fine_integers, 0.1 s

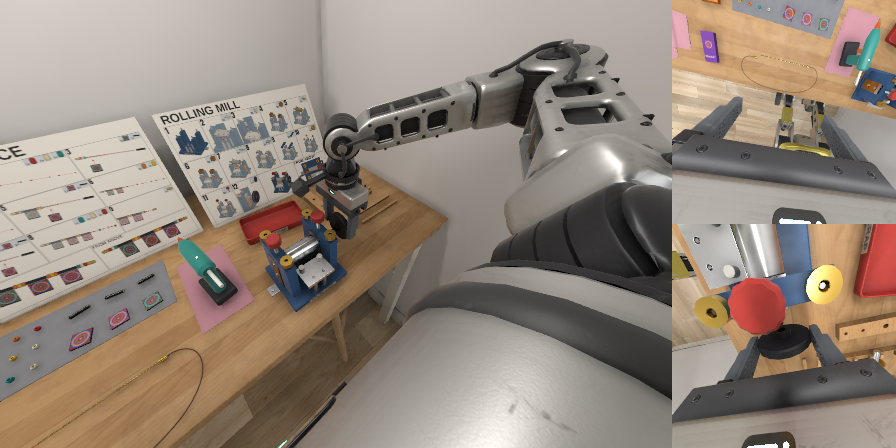R 375 -293 88, 0 0 -100, 100 0 0, 68. L 343 207 351, 0 0 -100, 0 -100 0, 110. Base. Head -40 46. Camera 102 -52 465, 53 -45 -72, -64 -77 0
37457,-29300,8759,-22237,-22164,-61,6778,34251,20686,35145,31409,18,11,11000,0,0,0,-6990,8038

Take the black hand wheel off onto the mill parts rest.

37456,-29604,8780,-22247,-22170,-54,5795,34253,20692,35143,31413,22,10,11000,-1,1,3,-6984,8037
